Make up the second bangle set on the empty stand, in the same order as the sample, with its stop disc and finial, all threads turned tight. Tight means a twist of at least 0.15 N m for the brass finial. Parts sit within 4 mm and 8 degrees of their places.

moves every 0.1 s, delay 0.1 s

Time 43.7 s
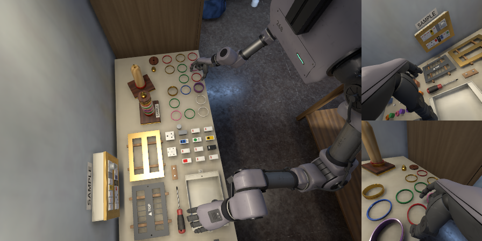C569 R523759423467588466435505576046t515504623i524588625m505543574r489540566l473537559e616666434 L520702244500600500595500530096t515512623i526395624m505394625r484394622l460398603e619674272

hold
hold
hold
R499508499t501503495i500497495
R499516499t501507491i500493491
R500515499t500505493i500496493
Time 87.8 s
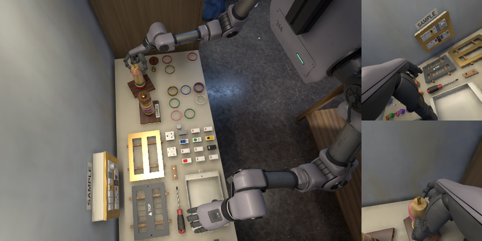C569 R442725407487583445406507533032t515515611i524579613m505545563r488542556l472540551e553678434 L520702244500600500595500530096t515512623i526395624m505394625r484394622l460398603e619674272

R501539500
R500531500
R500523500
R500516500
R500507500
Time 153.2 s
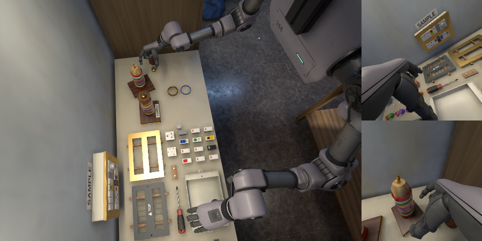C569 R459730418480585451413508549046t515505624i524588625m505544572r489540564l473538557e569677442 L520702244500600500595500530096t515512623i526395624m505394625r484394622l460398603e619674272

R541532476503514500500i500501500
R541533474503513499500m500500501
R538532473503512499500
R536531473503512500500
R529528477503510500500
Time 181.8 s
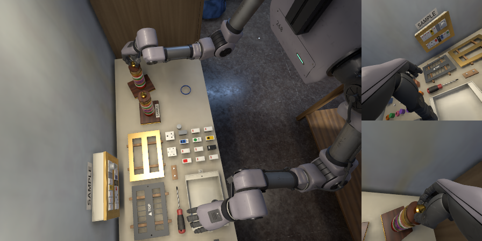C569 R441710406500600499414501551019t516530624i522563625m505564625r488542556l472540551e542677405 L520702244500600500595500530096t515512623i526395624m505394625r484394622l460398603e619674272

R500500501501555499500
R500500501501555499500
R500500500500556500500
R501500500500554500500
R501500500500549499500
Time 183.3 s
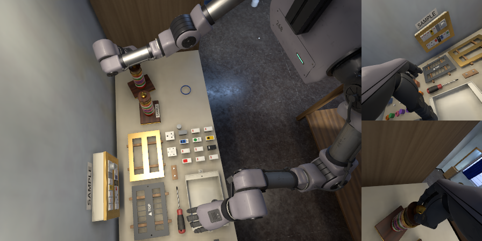C569 R441710406500600500568500573019t515529624i522562625m505563625r488543556l472540551e503646392 L520702244500600500595500530096t515512623i526395624m505394625r484394622l460398603e619674272

R500500500500498500500t500511497i500496498m500495498
R500500500500496500500t500504499i500499499m500498499
R500500499500489500500t500499500i500501500m500501500
R500500499500479500500
R500500499499463501500t499499500m500501500
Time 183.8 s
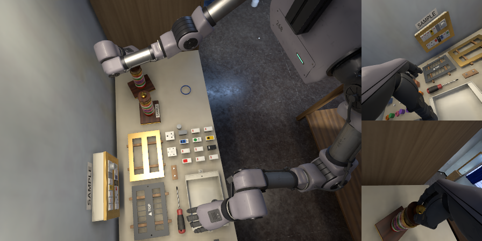C569 R441710406501600500559499581022t515527625i522564625m505564625r488543556l472540551e504648392 L520702244500600500595500530096t515512623i526395624m505394625r484394622l460398603e619674272

R500501499499450501500i500501500m500501500
R501501500500445501500t500497500i500502500m500503500
R500501500501441501500t500495500i501507500m500506500r500499503l500499502
R500500500501440501500r500499505l501498505
R501500500500441500500t500498500i500504500r500499505l501497506
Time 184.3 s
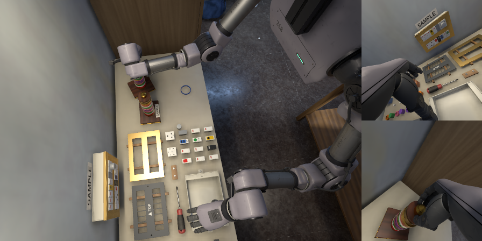C569 R441710406500600499470501595031t515523625i522569626m505569625r488542558l472540552e527668394 L520702244500600500595500530096t515512623i526395624m505394625r484394622l460398603e619674272

R501499500500441501500r500499505l500498505
R500500500500441501500r500499505l500500504
R500500501500441501500i500499500
R500499501499440501500
R500499500499440501500
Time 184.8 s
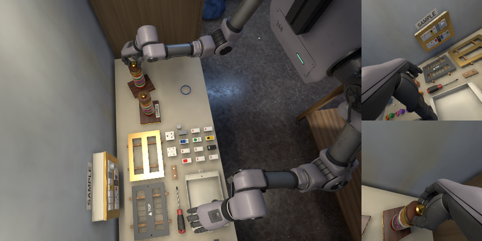C569 R441710406501600501402501519034t515522625i523571626m505571625r489540565l473538559e543678410 L520702244500600500595500530096t515512623i526395624m505394625r484394622l460398603e619674272

R500499500499440501500
R500499500499440501500
R500498501498442500500
R500499501498442500500
R500498501499441500500
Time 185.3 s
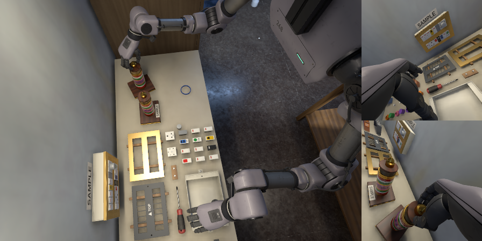C569 R442710406501600501438501422033t515522625i523571626m505571625r489540566l473538559e536672434 L521702244500600500595500530096t515512623i526395624m505394625r484394622l460398603e620674272

R499498501499442500500
R499498500499446500500
R500499500499457499500
R500499499499471499500
R500499500499485499500
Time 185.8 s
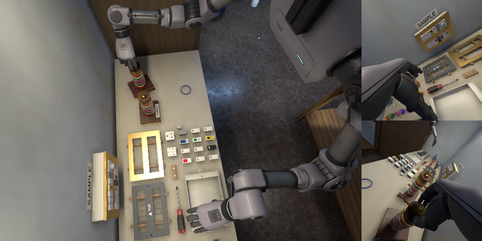C569 R442710406500600500525500403033t515522625i523571626m505571625r489540566l473538559e513659428 L520702244500600500595500530096t515512623i526395624m505394625r484394622l460398603e619674272

hold
hold
hold
R500500500t500502500i500497500m500498500
Rt500506500i499494500m500495500
R500501500501501500500t500509500i499494500m500495500
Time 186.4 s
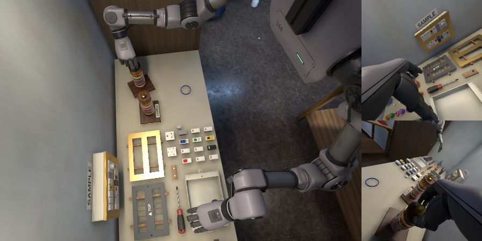C569 R442710406500600500533499405032t515523625i523570626m505571625r489540566l473538559e509655425 L520702244500600500595500530096t515512623i526395624m505394625r484394622l460398603e619674272

Rt500505500i499493500m500495500
R500500499500502500500t500500499m500495500
R500500499500504500500t500501500i500498500m500497500
R500500500500509500500t501508498i500497499m500499499
R500500501500516500500t501515497i500495498m500497498r500500497l500500498
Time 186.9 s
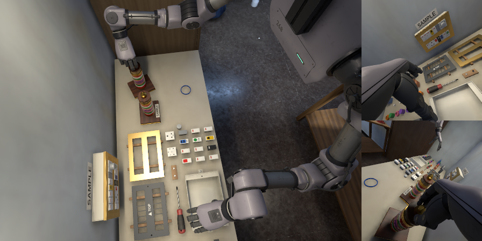C569 R442710406500600500530500405022t515526625i522563626m505564626r489540566l473538559e510656425 L520702244500600500595500530096t515512623i526395624m505394625r484394622l460398603e619674272

R500500500500527501500t502517495i499493497m500495497
R500500499500538501500t502515496i499492497m500494497r500500497l500500498
R500500500500547500500t502515496i499491498m500493498r500500497l500500498
R499500499500553500500l500500498
R499500500500554501500r500500497l500500498
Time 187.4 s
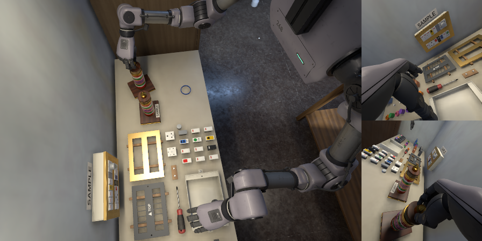C569 R442710406501600501473501404018t514530624i522563625m505564625r489540562l473538557e525666435 L520702244500600500595500530096t515512623i526395624m505394625r484394622l460398603e619674272

R500500500499556501500
R499500500500555500500r500501497l500501498
R499500500500556500500
R499500500501556500500
R499500501501556500500i499491497r500501499l500501498
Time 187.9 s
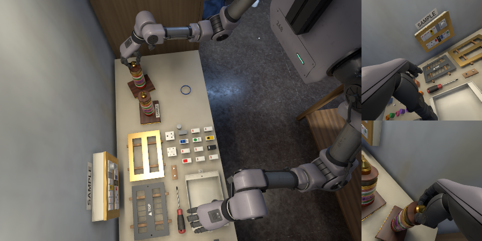C569 R441710406501600499404500472018t515530624i522562626m505564625r488541557l473539554e543677425 L521702244500600500595500530096t515512623i526395624m505394625r484394622l460398603e619674272

R499501501501556500500
R500501501501556499500
R500500501501556499500
R500500501501557499500
R500500501501556499500
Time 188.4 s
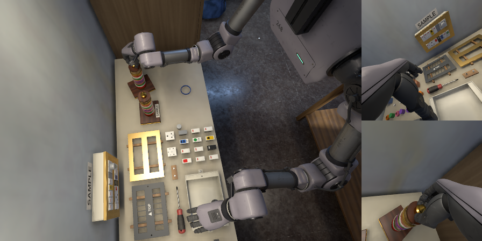C569 R441710406500600499420501560018t515530624i522562626m505564625r488542556l472540552e539676402 L520702244500600500595500530096t515512623i526395624m505394625r484394622l460398603e619674272

R500500501501556499500
R501500501501556499500
R501500501500555500500
R501500501500550500500
R502500501500542499500
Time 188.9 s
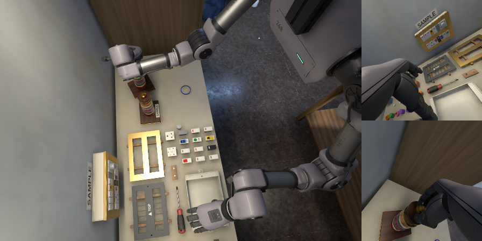C569 R441710406499600499521501598018t515530624i522562626m505563625r488542556l472540552e517660392 L520702244500600500595500530096t515512623i526395624m505394625r484394622l460398603e619674272

R502500501500533499500
R502500500500521499500
R501500500500511500500
hold
R501500500
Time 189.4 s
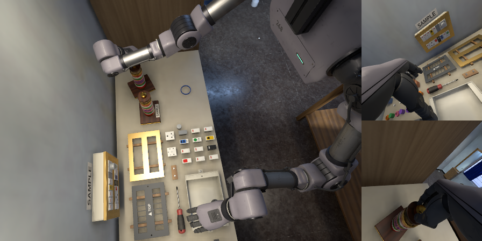C569 R441710406500600500567500574018t515529625i522562626m505563625r488542556l472540552e503646392 L520702244500600500595500530096t515512623i526395624m505394625r484394622l460398603e620674272

hold
hold
R500500500500498500500t501511497i500494498m500496498r500501499l500500499
R500500500500496500500t500504499i500498499m500499499r500500499l500500499
R500500500500489500500t500499500i500501500m500501500r500499500l500500501
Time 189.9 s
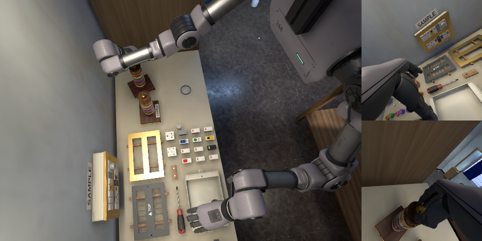C569 R441710406500600500567500575019t515529625i522562626m505563625r488543556l472540551e503646392 L520702244500600500595500530096t515512623i526395624m505394625r484394622l460398603e619674272

R500500500499479500500r500499501l500500501
R500501499499463500500i500501500m500501500r500500501
R500501499500450501500t499500500i500501500m500501500
R501501499500443501500t499498500i500503500m500503500
R501501500500441501500t500494500i501507500m500507500r500499503l500499502
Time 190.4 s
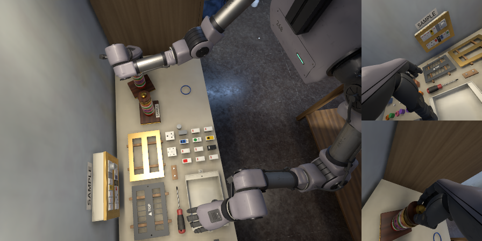C569 R441710406500600499513501599024t515527625i522565626m505565625r488542557l472540552e516660392 L521702244500600500595500530096t515512623i526395624m505394625r484394622l460398603e619674272

R500500500501440501500t500495500i501507500m500506500r500499505l500499504
R501500500501441501500t500498500i500504500m500503500r500498506l500499505
R501500500500441501500r500499505l500499504
R501499500500441501500i500499500r500499504l500499503
R501499501500440501500l500499502
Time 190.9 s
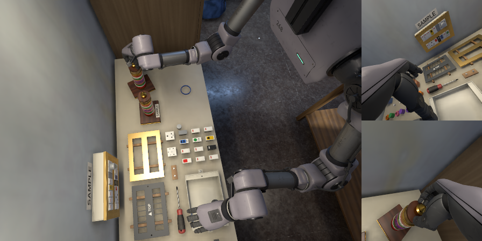C569 R441710406502600500419501558034t515522625i523572626m505571625r489540564l473538558e539676401 L520702244500600500595500530096t515512623i526395624m505394625r484394622l460398603e619674272

R500499500500440501500
R500498500499440501500r500500501l500500501
R500498500499441501500
R500499501499441501500
R500499501498440501500
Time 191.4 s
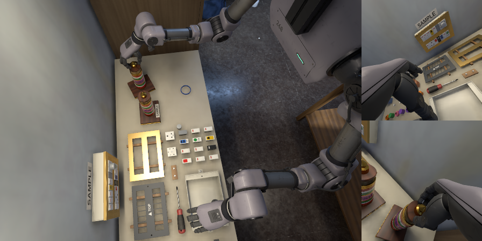C569 R442710406501600502411502455034t515523625i523571626m505571625r489540566l473538559e542676426 L520702244500600500595500530096t515512623i526395624m505394625r484394622l460398603e619674272

R500498501498440500500
R500498501499442500500
R500498500499441501500
R500498500498445500500
R499498500498457500500
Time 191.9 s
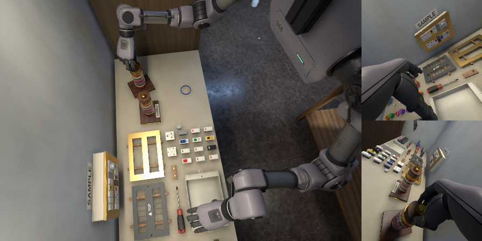C569 R442710406500600501496501400034t515523625i523571626m505571625r489540566l473538559e522664433 L520702244500600500595500530096t515512623i526395624m505394625r484394622l460398603e620674272

R499499499499470500500
R501500500500484500500
hold
hold
hold
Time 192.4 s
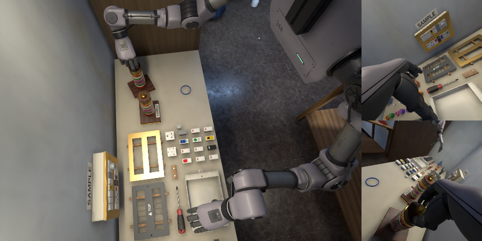C569 R442710406500600500533500406034t515523625i523571626m505571625r489540566l473538559e510656425 L520702244500600500595500530096t515512623i526395624m505394625r484394622l460398603e619674272

R499500500t500503500i500496500m500498500
Rt500507500i499493500m500494500
R500500500501501500500i499492500m500491500
Rt500506500i499493500m500495500
R500501499500502500500t500501499i500497499m500495499
R500501500500504500500t501507498i500495498m500498499r500500499
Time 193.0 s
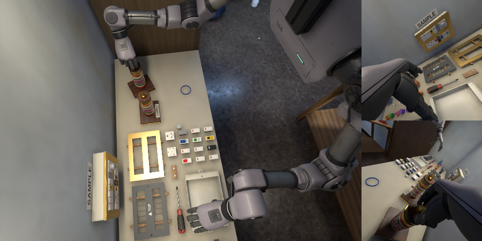C569 R442710406500600501532501405022t515527625i522564626m505564626r489540566l473538559e510656425 L520702244500600500595500530096t515512623i526395624m505394625r484394622l460398603e619674272

R500500500500509500500t501513496i499494497m500497498r500500497l500500498
R500500500500516500500t502517495i499492497m500495497
R500500500500527500500i499492498r500500497l500500497
R500500499500538500500r500500497
R500500500500546500500r500500497l500500498
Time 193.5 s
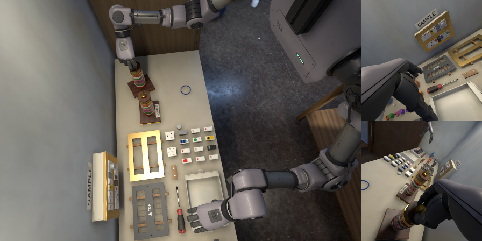C569 R442710406500600501507501400019t514529624i522563625m505563625r489540563l473538557e516661430 L520702244500600500595500530096t515512623i526395624m505394625r484394622l460398603e619674272

R499500499500553501500r500500497l500500498
R499500499500556501500
R499500499499555501500i499491497r500501497l500501498
R499500500499556501500
R499500500500557500500l500501498
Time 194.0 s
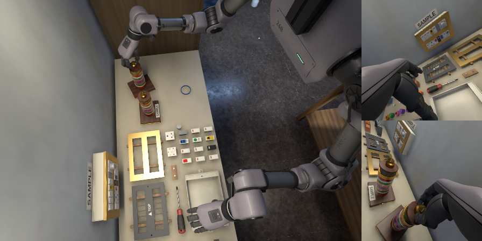C569 R442710406501600500423501436019t514529624i522563626m505564625r489540558l473538554e538673433 L521702244500600500595500530096t515512623i526395624m505394625r484394622l460398603e619674272

R499500500501556500500r500501499l500501498
R499500500501555500500
R499500500501557499500
R499500501501556499500r500502499l500501499
R499500501502556499500
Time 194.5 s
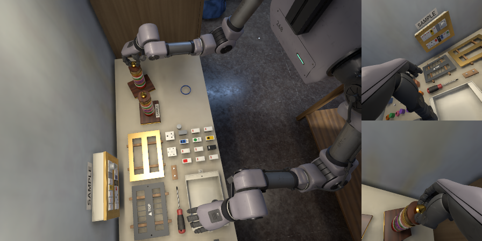C569 R441710406500600498406501533019t515529624i522563626m505564625r488542557l472539552e544678410 L521702244500600500595500530096t515512623i526395624m505394625r484394622l460398603e619674272

R499500501501556499500
R500500501501557499500
R500500501501555499500
R500500501501556499500
R500500501500554500500
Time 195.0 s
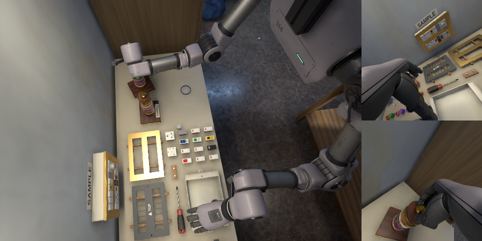C569 R441710406500600499481501598019t514529624i522563625m505563624r488543556l472540551e527668394 L520702244500600500595500530096t515512623i526395624m505394625r484394622l460398603e619674272

R501500501500549500500
R501500501500543499500
R501500501500532499500
R501499500500522499500
R501499500500510500500
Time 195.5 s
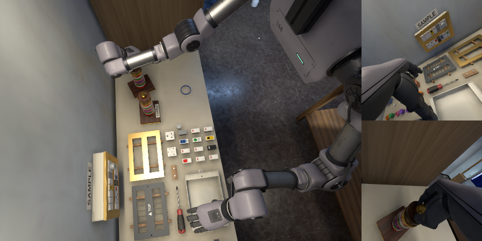C569 R441710406499600500556501583019t514529624i522563625m505563624r488543556l472540551e506649392 L520702244500600500595500530096t515512623i526395624m505394625r484394622l460398603e620674272

R501500500500503500500
hold
hold
R500500500500498500500t502511497i499493498m500497499
R500500500500496500500t501504499i500498499m500499499
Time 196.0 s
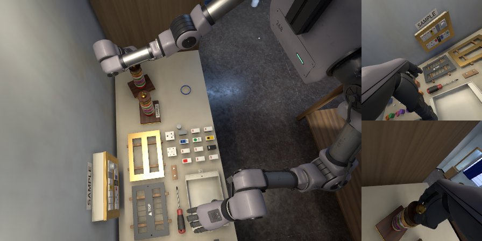C569 R441710406500600500568500574019t515529624i522563625m505563624r488543556l472540551e503646392 L520702244500600500595500530096t515512623i526395624m505394625r484394622l460398603e619674272

R500500500500489500500t500499500i500501500m500501500
R500500500500479500500
R500500500500464500500m500501500
R500500499500451500500t500499500i500501500m500501500
R500501499500443500500t499497500i500503500m500503500
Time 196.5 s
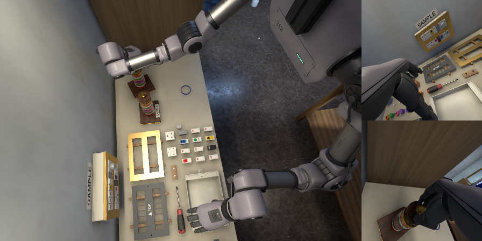C569 R441710406500600500542500591023t515527624i522565626m505565625r488543556l472540551e511655392 L520702244500600500595500530096t515512623i526395624m505394625r484394622l460398603e619674272

R501501500500441501500t499495500i501506500m500506500r500499503l500499502
R500500500500442501500t500496500m500505500r500497506l500499504
R501500500500441501500t500498500r500497506l500499504
R500500500500440501500r500498506l500499505
R500500500500442501500m500500501r500500504l500499504
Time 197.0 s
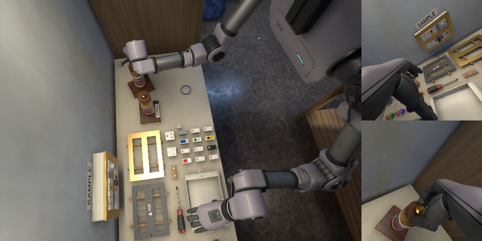C569 R441710406501600499440501580033t515523624i523571626m505571625r489541561l473539554e536674399 L520702244500600500595500530096t515512623i526395624m505394625r484394622l460398603e619674272

R500500500500441501500r500500503l500499504
R500500500499441501500
R500499500499440500500r500500501
R500499500499440500500
R500499500498440500500
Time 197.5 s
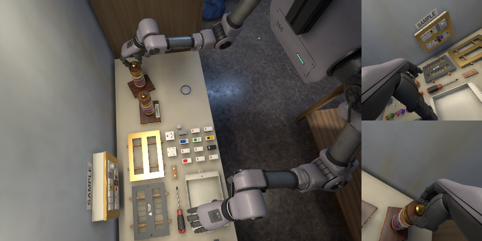C569 R442711406501600501401501486034t515522624i523571626m505571626r489540566l473538560e544678421 L521702244500600500595500530096t515512623i526395624m505394625r484394622l460398603e619674272

R500499500498441500500
R499499501498441500500
R499499501498441499500
R499498501498442499500
R499498500498445500500
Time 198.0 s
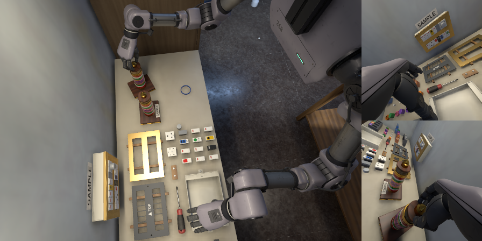C569 R442711406500600502466502406034t515522624i523571626m505571626r489540566l473538560e527667435 L520702244500600500595500530096t515512623i526395624m505394625r484394622l460398603e620674272

R500498499499457500500
R501499499500472499500
R501499499500485499500
hold
R500500500
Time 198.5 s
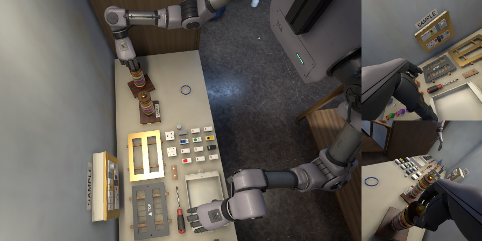C569 R442710406499600500532500405034t515522624i523571626m505571626r489540566l473538560e510656425 L520702244500600500595500530096t515512623i526395624m505394625r484394622l460398603e619674272

hold
Rt500502500i500497500m500497500
Rt500505500i499494500m500494500
Rt500508500
R500500500500501500500t500505500i499494500m500494500
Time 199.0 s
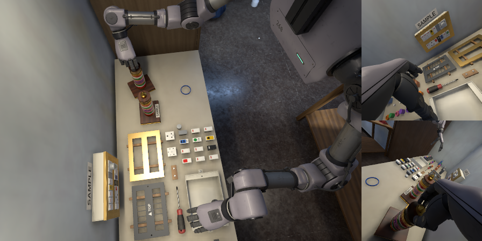C569 R442710406500600500533500405029t515524624i522568626m505568626r489540566l473538560e510656425 L520702244500600500595500530096t515512623i526395624m505394625r484394622l460398603e619674272

Rt501500500i500499500m500499500
R500500500500502500500t501505499i500497499m500497499r500500499l500500499
R500500500500504499500t501511497i500495498m500495497r500500497l500500497
R500500500500509499500t501514496i500493498m500494497
R500500500500516500500r500500497l500500498
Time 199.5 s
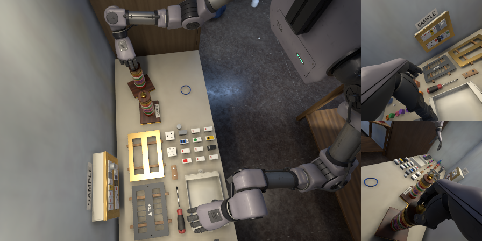C569 R442710406500600500529500404021t515528624i522564625m505564625r489540565l473538558e510656425 L520702244500600500595500530096t515512623i526395624m505394625r484394622l460398603e619674272

R500500500500527501500t501514496i499493498m500493498r500500497l500500498
R500500500500537501500l500500498
R500500500500547500500r500500497l500500498
R499500500500553500500l500500498
R499500500500555500500r500501497l500501498
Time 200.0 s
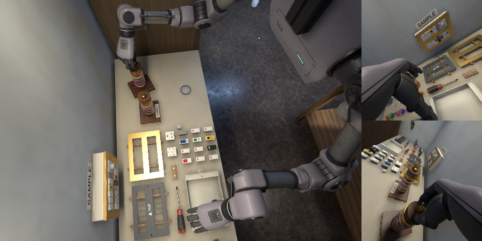C569 R442710406501600501473501404019t514529624i522563625m505563625r489540560l473538555e525666434 L520702244500600500595500530096t515512623i526395624m505394625r484394622l460398603e619674272

R500500500500556501500
R499500500500555501500r500501498l500501498
R499500500500555500500
R499500500501555500500
R499500501501555500500r500502499l500501499
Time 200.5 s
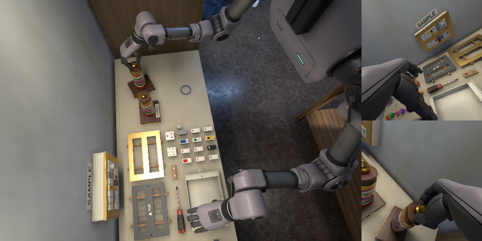C569 R441710406500600499404500473019t514529624i522563625m505563625r488542557l473539552e543677425 L521702244500600500595500530096t515512623i526395624m505394625r484394622l460398603e619674272

R500500501501557499500
R500500501501556499500
R500500500501557499500
R500500501501557499500
R500500501501555499500
